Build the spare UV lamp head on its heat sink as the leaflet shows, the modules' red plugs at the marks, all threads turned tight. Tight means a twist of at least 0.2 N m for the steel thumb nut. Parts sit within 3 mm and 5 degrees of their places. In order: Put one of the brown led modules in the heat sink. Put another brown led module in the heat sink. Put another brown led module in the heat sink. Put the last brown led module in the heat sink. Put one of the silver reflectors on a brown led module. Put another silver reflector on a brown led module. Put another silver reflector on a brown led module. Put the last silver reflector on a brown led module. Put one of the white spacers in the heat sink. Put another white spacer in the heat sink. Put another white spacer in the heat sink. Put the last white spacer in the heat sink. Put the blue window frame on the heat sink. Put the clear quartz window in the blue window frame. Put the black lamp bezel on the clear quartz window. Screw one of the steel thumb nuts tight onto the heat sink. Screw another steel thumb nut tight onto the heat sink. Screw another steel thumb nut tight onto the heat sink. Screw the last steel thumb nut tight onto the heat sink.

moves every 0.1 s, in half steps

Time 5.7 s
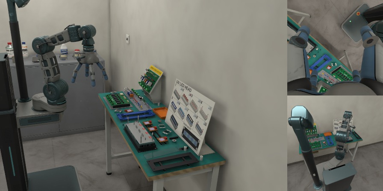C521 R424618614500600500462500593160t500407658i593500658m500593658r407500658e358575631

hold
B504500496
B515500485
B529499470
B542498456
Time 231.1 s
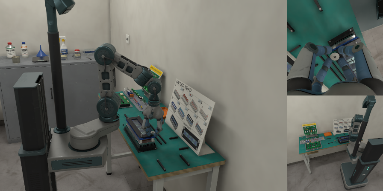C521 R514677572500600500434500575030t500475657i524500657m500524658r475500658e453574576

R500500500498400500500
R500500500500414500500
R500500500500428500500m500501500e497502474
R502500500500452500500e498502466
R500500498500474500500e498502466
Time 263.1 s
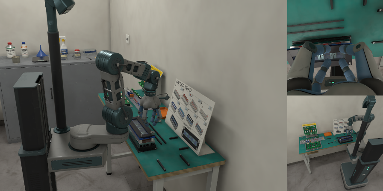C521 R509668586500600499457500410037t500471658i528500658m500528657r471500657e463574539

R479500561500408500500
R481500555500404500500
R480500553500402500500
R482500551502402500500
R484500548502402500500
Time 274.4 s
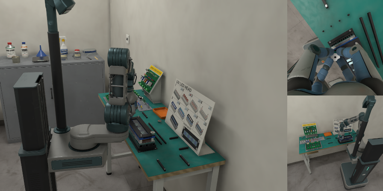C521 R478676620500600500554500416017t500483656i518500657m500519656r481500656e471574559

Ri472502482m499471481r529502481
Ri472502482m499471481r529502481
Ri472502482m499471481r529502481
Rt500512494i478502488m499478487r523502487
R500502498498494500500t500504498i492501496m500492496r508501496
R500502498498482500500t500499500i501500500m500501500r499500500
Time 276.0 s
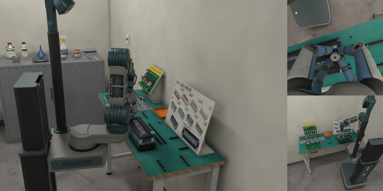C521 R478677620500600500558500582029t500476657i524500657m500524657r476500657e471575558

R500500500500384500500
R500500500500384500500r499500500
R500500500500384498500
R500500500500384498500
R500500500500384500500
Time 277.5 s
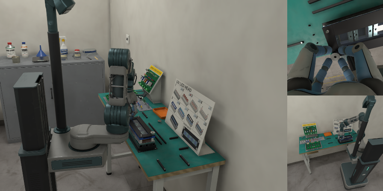C521 R478677620500600500441499419030t500475657i525500657m500525657r475500657e471575559

R500500500502474500500
hold
hold
R500500500500502500500t500505500i496500500m500495500r505500500
R500500498500506500500
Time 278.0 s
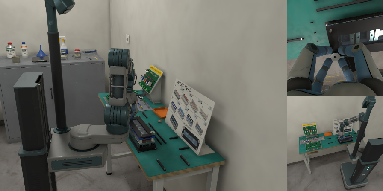C521 R478677620500600500444500417026t500478658i523500657m500523657r477500657e471575558

R500500500500518500500t500505500i496500500m500495500
R500500500500536500500t500501500i499500500m500495500r505500500
R500500500500568500500i501500500m500500499r505500500
R500500498500598500500t500502499i499500499m500498499r501500499
R500500498498612500500t500510496i487500494m500487494r511500494
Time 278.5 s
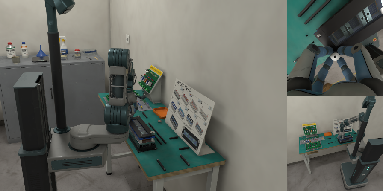C521 R478677620500600500408500461021t500479658i522500657m500520657r481500658e471575558

R500500500498614500500t500517491i476500487m500476487r522500486
R500500500500614500500t500522488i470500483m500470482r530500481
R500500498500614500500i472500483r528500482
R500498498500614502500
R500498498500614502500e503504496
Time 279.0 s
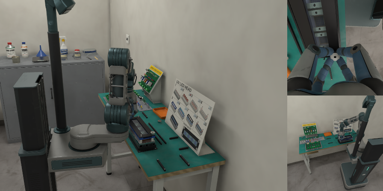C521 R478677620500600500420500560017t500481657i519500656m500518657r482500656e471574559

R500498498500614500500t500520489
R498498498500614500500
R500498500500614500500
R500498500500612500500
R498498500500612500500
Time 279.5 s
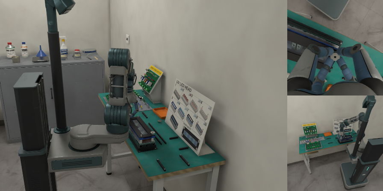C521 R478677620500600499510501599017t500481657i519500656m500518657r482500656e471575559

R498498500502614502500
R498498500502614502500
R498498500500614500500
R498498500500614500500
R498498500502614500500
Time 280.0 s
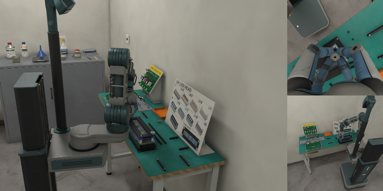C521 R478677620500600500591500541017t500482657i519500656m500518657r482500656e471574559

R498498500502614500500
R498498502500614500500
R498498502500614502500
R498498502500614502500
R498498502502614500500e504502498
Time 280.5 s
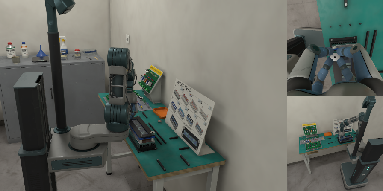C521 R478677620500600499582500442017t500482657i519500656m500518657r482500656e470574559

R498498502502606500500
R500498502502566500500i473499484m499471481r528499482
R500498502500526500500
hold
hold
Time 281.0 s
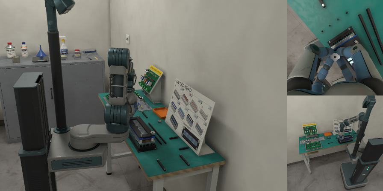C521 R478677620500600500552499414017t500481657i519500656m500518657r482500656e471574559

R500498502500492500500t500515492i479499489m499477487r522499488
R500498502500480500500t500505498i493500497m500492497r508500497
R500498502500444500500t500499500i501500500m500501500r499500500
R500498502500406502500t500497500i503500500m500503500r497500500
R500500502500386502500t500496499i504500499m500503499r496500499
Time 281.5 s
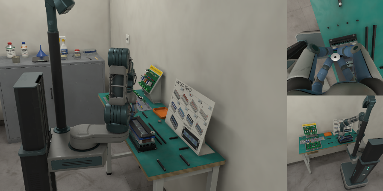C521 R478677620500600499586500449023t500479657i521500657m500521658r479500657e471574559

R500500500500382500500t500497500m500502499r498500499
R500500500502384500500i501500500
R500500500500384500500i499500500
R500500500500384500500
R500500500500384500500t500499500i500500501m500501500r499500500
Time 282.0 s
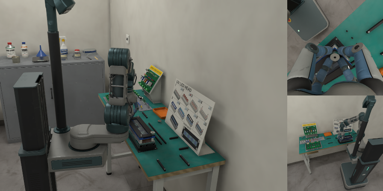C521 R478677620500600500586500550027t500477657i523500656m500523657r477500656e471574559

R500500500500384500500i501500501r498500501
R500500500500384498500
R500500500500384498500i501500500m500501500
R500500498500384500500
R502500500500384500500i501500500
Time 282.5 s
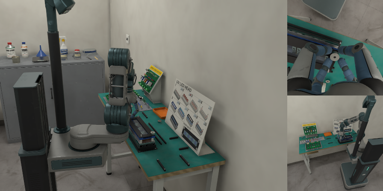C521 R478677620500600500498500600029t500476657i524500657m500524657r476500657e471575558

R502500500500384500500
R500500500500384498500
R500500500500384498500
R500500500500384498500m500501501
R500500500500384500500
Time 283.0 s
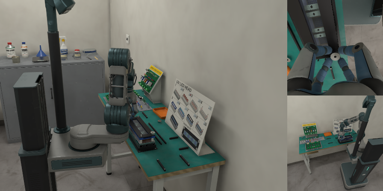C521 R478677620500600500412500547030t500476657i524500657m500525657r476500657e471575558

R500500500500384500500
R500500500500384500500r499500500
R498500500500384498500
R500500500500384498500
R500500500500384500500
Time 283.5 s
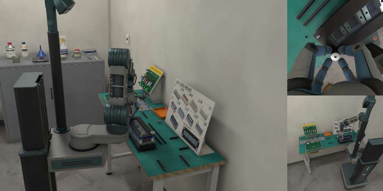C521 R478677620500600500416500446031t500476657i524500657m500525658r475500657e471575559

R500500498500392500500
R500500498500432500500
R500500500500474500500t500499500
hold
hold
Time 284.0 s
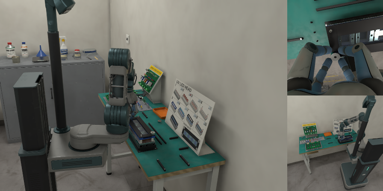C521 R478677620500600500445500417031t500475657i524500657m500525658r475500657e471575559

hold
R500500500500502500500t500504500i496500500m500495500r505500500
R500500500500506500500
R500500500500518500500t500499500m500494499
R500500498500536500500i501500500m500494500r505500500
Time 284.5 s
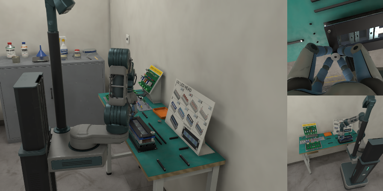C521 R478677620500600500437500422026t500476657i521500657m500521658r480500657e471575559

R500500498500568500500i501500500m500499500r505500500
R500500500500596500500t500501500i499500500m500499499r501500499
R500500502500610500500t500508497i488500495m500488494r511500494
R502500500500614500500t500516493i476500488m500476487r523500487
R502500500500616500500t500519490i470500482m500470481r530500481
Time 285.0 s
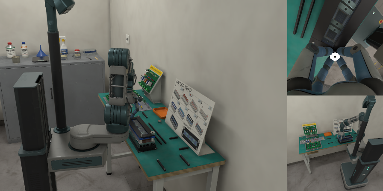C521 R478677620500600500400500501019t500480655i519500656m500518657r482500657e471574559

R502498500500614500500t500516491m500471481e501504496
R502498500500614500500t500515492
R502498500500614500500
R500498500500614500500
R500498498500614500500r528500482
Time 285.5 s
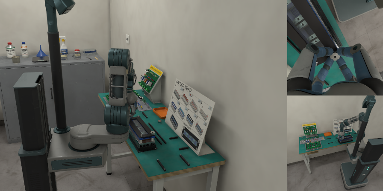C521 R478677620501600500450500587018t500480655i519500656m500517657r482500657e471575558

R500498498500614502500
R500498498500614502500
R500498498500614500500
R498498498500614500500
R498498498500614502500
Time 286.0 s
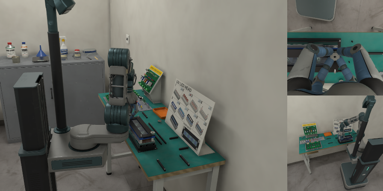C521 R478677620501600500550500587018t500480655i519500656m500517657r482500657e471575558

R498498498500614502500
R498498500500614502500
R498498500500614502500
R498498500500614502500
R498498500500614500500
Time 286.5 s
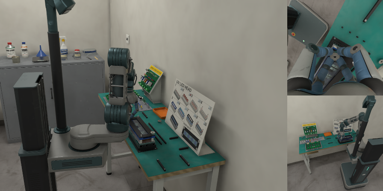C521 R478677620500600499600500501018t500480655i519500656m500517656r482500657e471574559

R498498502502614500500
R498498502502614500500e503502494
R498498502502614500500
R498498502502606502500
R498498502502568502500
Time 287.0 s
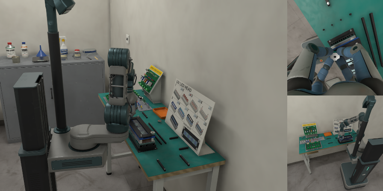C521 R478677620500600499556499417018t500480655i519500656m500517656r482500657e471575559

hold
hold
R499498504500500500500
Ri472501482r529501481
hold
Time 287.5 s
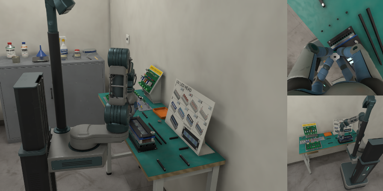C521 R478677620500600499552499415018t500480655i519500656m500517656r482500657e471574559

R498498502502496502500t500507497i485501492m500485492r516501492
R498498502502490502500t500499500i500500501m500501500r500500501
R499498504502464500500t500498500i502500500m500502500r498500500
R499498504500422500500t500496500i504500500m500504500r496500500
R500500502500394500500t500497500r497500499
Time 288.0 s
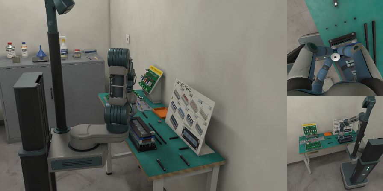C521 R478677620500600500580500440026t500477655i522500657m500522657r479500657e471574559

R502500500500384500500t500501500
R500500498500384500500t500502500
R502500500500384500500m500499499
R500500500500384500500t500498501i502500500m500503500r497500500
R500500500500384500500t500496501i503500500m500504500r496500500
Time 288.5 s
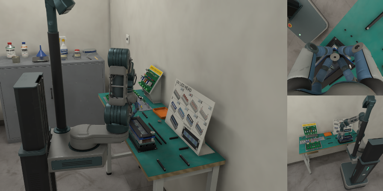C521 R478677620500600500591500541027t500477656i525500657m500523657r476500657e471575558

R500500500500384500500m500504501
R500500500500384498500t500497501i502500501
R500500500500384498500m500502501
R500500500500384500500
R500500500498384500500m500501500
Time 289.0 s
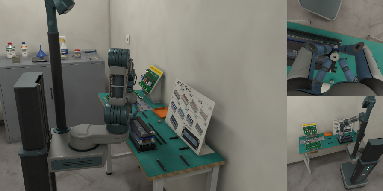C521 R478677620500600500509500600034t500474657i527500658m500527658r473500657e471575558

R500500500500384498500
R500500500500384498500
R500500498500384500500
R500500500500384500500
R500500500500384500500
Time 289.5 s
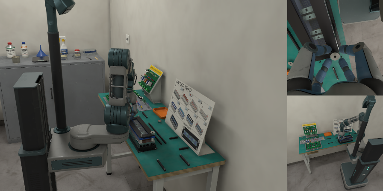C521 R478677620500600500417500556034t500473657i527500658m500527657r473500657e471575558

R500500500500384498500
R500500500500384498500
R500500500500384500500
R508500501500386500500
R517502504502384498500i496500498
